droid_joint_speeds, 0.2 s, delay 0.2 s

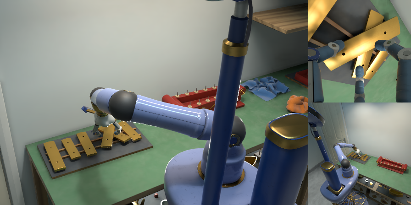R joints -66 71 -62 91 56 41 75, 597 170 75, 33 -26 -91, 8 -95 30, 63, tips 0 -40 147, 34 20 147, -35 20 147. Torso joints 587. Base. Camera -627 735 1042, 71 -47 -52, -53 -85 4

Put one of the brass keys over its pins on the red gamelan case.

[0.05, 0.18, -0.01, -0.18, -0.06, 0.16, 0.32, 0.55, 0.000, 0.000, 0.000, 0.000, 0.000, 0.000, 0.000, 0.000, 0.000, 0.000, 0.000, 0.000, 0.00]
